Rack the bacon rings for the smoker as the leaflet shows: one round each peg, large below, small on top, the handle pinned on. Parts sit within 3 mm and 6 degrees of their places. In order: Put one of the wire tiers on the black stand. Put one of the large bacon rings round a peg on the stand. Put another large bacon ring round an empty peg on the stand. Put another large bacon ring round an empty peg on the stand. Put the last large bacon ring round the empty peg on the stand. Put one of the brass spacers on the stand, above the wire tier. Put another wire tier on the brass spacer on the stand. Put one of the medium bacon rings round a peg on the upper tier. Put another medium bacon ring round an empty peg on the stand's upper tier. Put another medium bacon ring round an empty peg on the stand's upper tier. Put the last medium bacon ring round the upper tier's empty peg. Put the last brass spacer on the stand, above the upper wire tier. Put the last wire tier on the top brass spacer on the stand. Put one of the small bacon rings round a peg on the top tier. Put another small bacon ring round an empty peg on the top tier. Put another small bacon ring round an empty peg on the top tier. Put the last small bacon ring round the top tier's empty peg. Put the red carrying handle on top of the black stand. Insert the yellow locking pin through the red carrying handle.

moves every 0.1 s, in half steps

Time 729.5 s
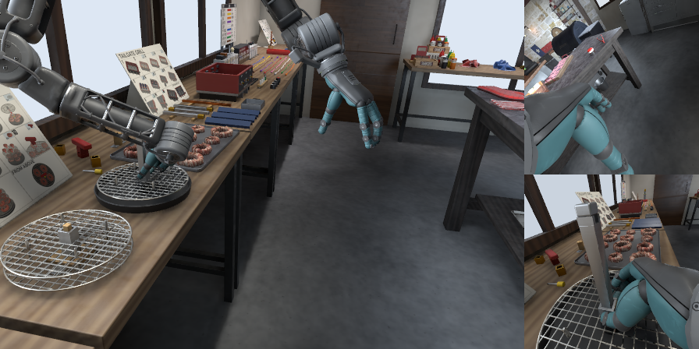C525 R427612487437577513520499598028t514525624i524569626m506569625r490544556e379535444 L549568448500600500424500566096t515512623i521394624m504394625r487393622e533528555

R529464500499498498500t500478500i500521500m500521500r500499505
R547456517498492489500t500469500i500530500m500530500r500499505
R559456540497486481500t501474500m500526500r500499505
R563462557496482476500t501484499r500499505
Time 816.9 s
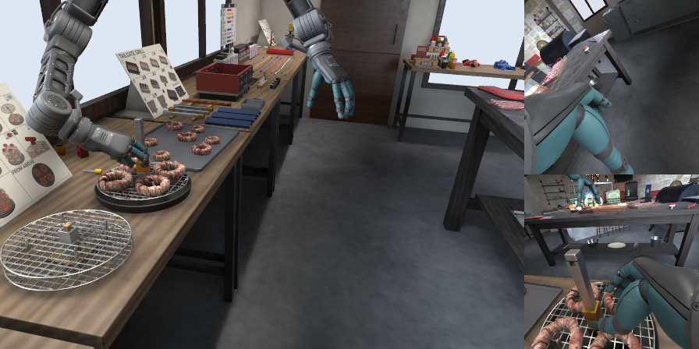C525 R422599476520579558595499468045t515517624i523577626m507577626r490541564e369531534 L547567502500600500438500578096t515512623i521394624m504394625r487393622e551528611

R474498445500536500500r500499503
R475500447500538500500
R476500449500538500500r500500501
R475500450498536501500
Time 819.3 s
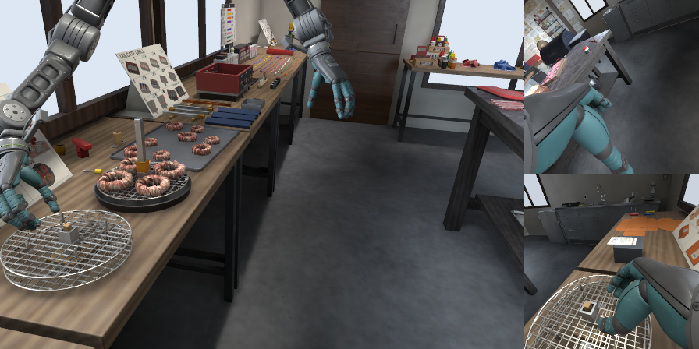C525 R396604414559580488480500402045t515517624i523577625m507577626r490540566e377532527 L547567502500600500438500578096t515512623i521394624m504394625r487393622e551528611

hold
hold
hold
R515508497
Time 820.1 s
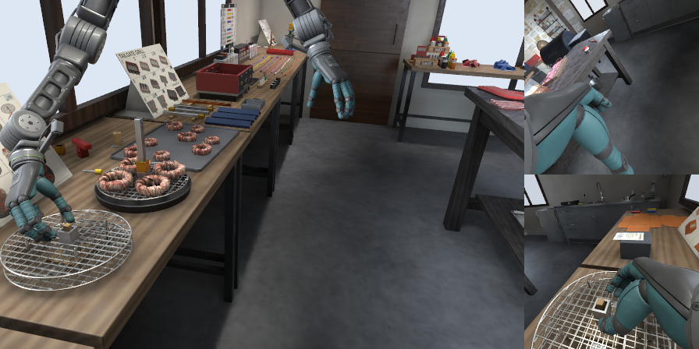C525 R404608412559579488479501402045t515517624i523577626m507577626r490540566e383533524 L547567502500600500438500578096t515512623i521394624m504394625r487393622e551528611

R526520495
R513512499
R504504500
hold
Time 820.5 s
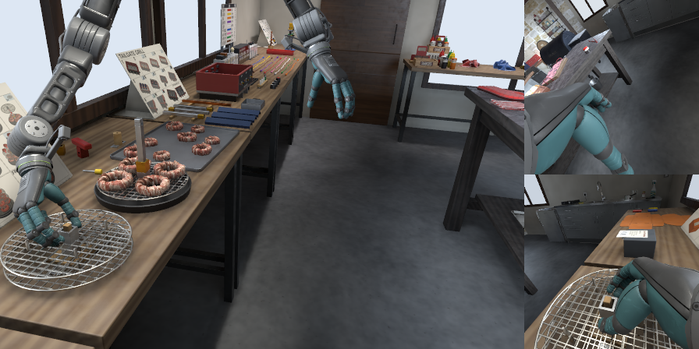C525 R407610412559580488479501402045t515517624i523577625m507577626r490540566e386533522 L547567502500600500438500578096t515512623i521394624m504394625r487393622e551528611

hold
Rm499500500
Rt500506500i500494500m500493500
Rt500512500i500488500m500488500
Rt500512500i500488500m500488500
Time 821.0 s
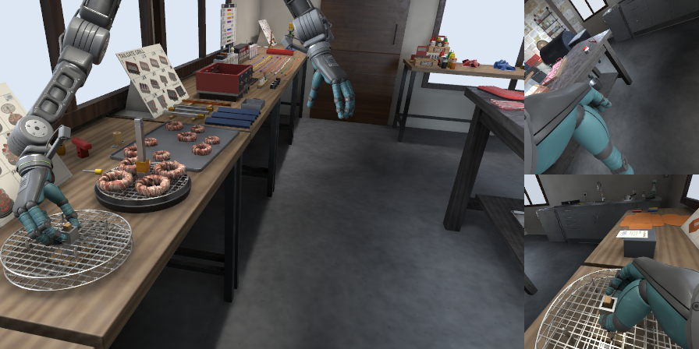C525 R407610411559580488479501402028t515525625i523568626m507568626r490540566e386533522 L547567502500600500438500578096t515512623i521394624m504394625r487393622e551528611

Rt500511500i500492500m500494500
Rt500499500i500494500m500494500
Rt500504499i500498499m500497499
Rt501511496i499495498m499495497r500500498
Rt501517495i499494498m499494497r500500497
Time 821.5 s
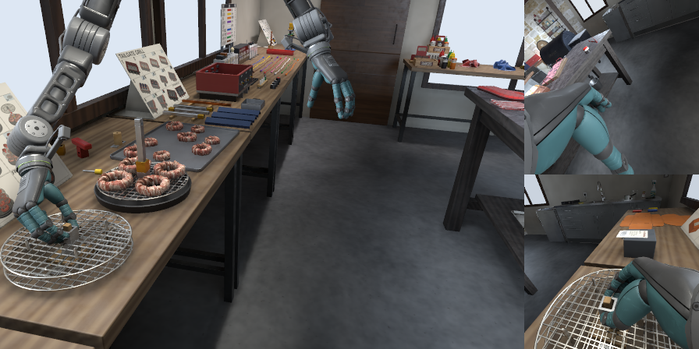C525 R407610411559580488479501402022t515527625i524564625m507564625r490540565e386533522 L547567502500600500438500578096t515512623i521394624m504394625r487393622e551528611

R500496500t501513497i499495499m499495498
R497476499i499494498m500494498r500500497
R498450501r500500497
R498422508t501513497i500493498m500493498
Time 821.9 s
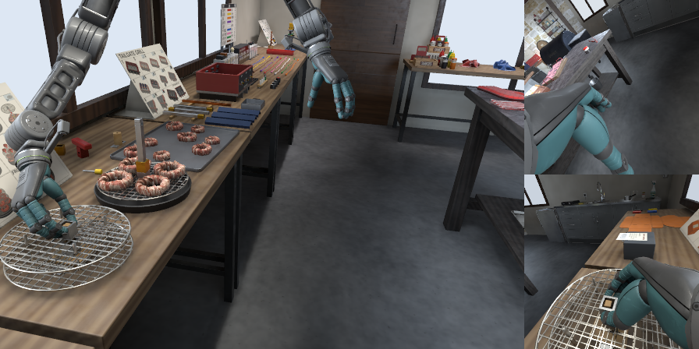C525 R407606412559580488479500402022t515527624i523564625m506564625r490541561e383534525 L547567502500600500438500578096t515512623i521394624m504394625r487393622e551528611

R502408522t502515496i500493498m500492497r500500497
R505408544t502517495i499492498
R509418566t502518495m499491497r500501497
R512424578
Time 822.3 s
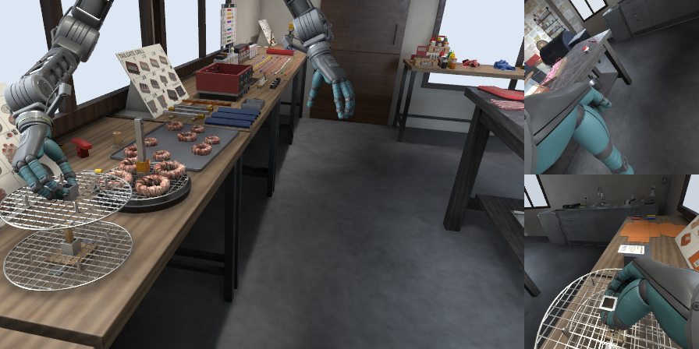C525 R408588420559580488479500402021t515528624i524564625m507564625r490541558e372534539 L547567502500600500438500578096t515512623i521394624m504394625r487393622e551528611

R513426579t502517495r500501498
R512424578
R512428581
R513434587i499491497r500502499
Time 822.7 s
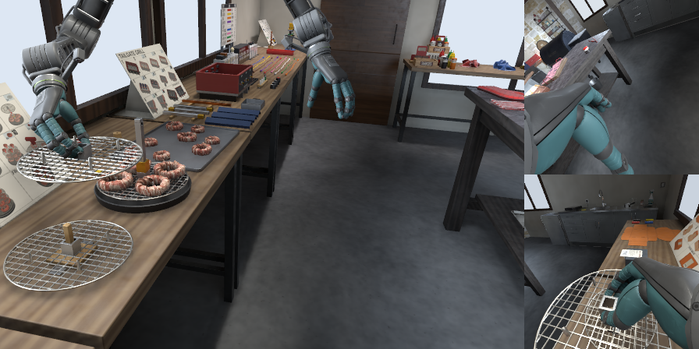C525 R410573437559580487479500402021t515528624i523564625m506564626r490542556e367534556 L547567502500600500438500578096t515512623i521394624m504394625r487393622e551528611

R514444591
R517456596
R517468599
R515482604e480464594
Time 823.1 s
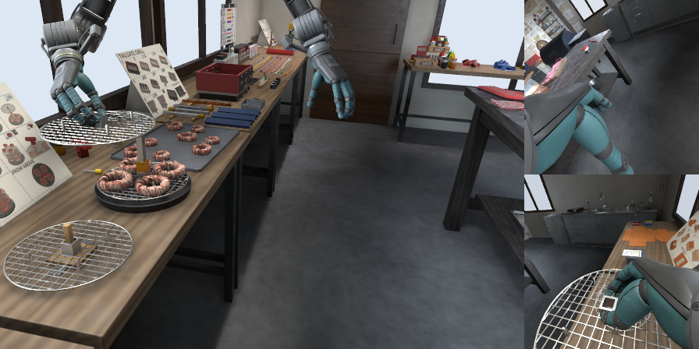C525 R414564456559580487479500402021t515528624i523564625m506564626r490544555e366532575 L547567502500600500438500578096t515512623i521394624m504394625r487393622e551528611

R514492606500500500500e454438587
R515496604e447424580
R515498597e472434578
R513506575
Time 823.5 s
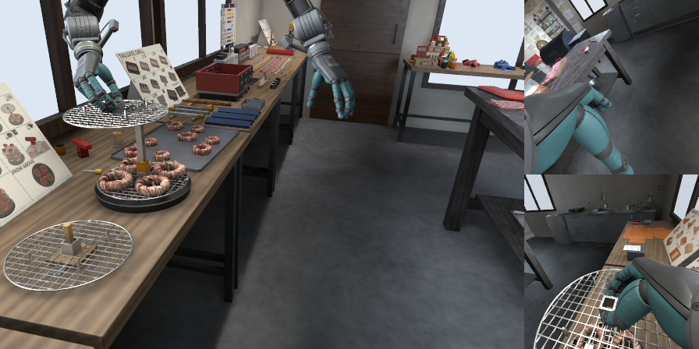C525 R417563478558580487479500402021t515528624i523564625m506564626r490544555e359519592 L547567502500600500438500578096t515512623i521394624m504394625r487393622e551528611

R509514547
R503510519
hold
R500500500
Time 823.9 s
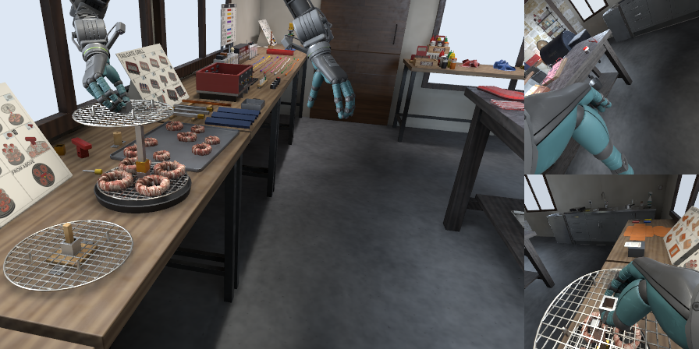C525 R418565484559580488479500402021t515528624i523564625m506564626r490544555e360516598 L547567502500600500438500578096t515512623i521394624m504394625r487393622e551528611

hold
hold
Re523514509
Re549528521
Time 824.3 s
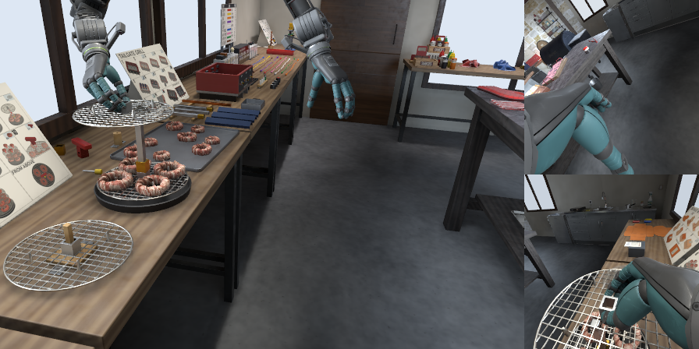C525 R418565484559580488479500402021t515528624i523564625m506564626r490544555e361517599 L547567502500600500438500578096t515512623i521394624m504394625r487393622e551528611

Re568536525
Re574536521
Re579534518
Re582532513
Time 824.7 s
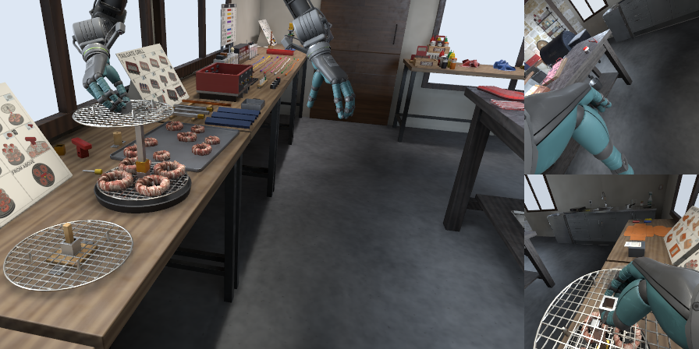C525 R418565484559580488479500402021t515528624i523564625m506564626r490544555e376525603 L547567502500600500438500578096t515512623i521394624m504394625r487393622e551528611

Re570526509
hold
hold
hold
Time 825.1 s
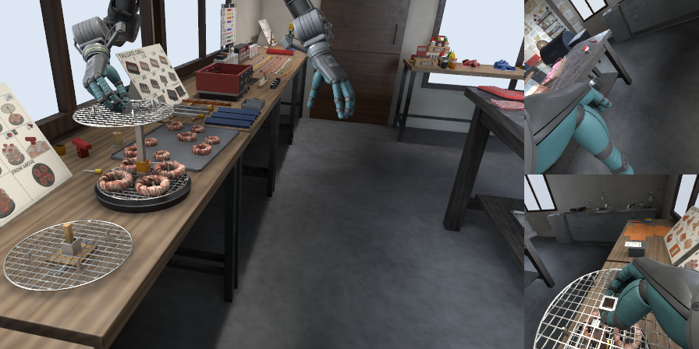C525 R418565484559580488479500402021t515528624i523564625m506564626r490544555e385528605 L547567502500600500438500578096t515512623i521394624m504394625r487393622e551528611

R514500507e498494504
R530502514e492488510
R534504516498500501500e488486510
R529504515e483486506
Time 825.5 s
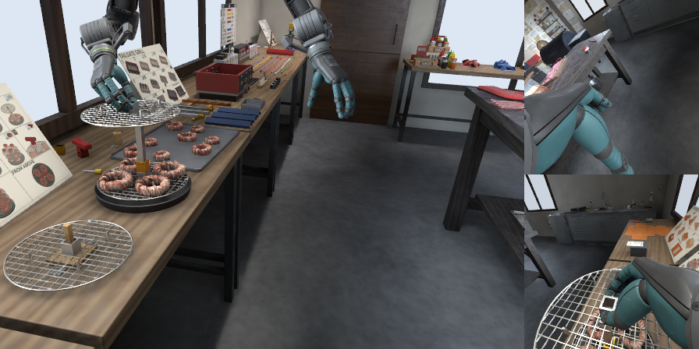C525 R422565486559580487479500402021t515528624i523564625m506564626r490544555e384526606 L547567502500600500438500578096t515512623i521394624m504394625r487393622e551528611

R515508509e481490503
R507514503e479492497
R500520500e478494493
R500522500e478494493
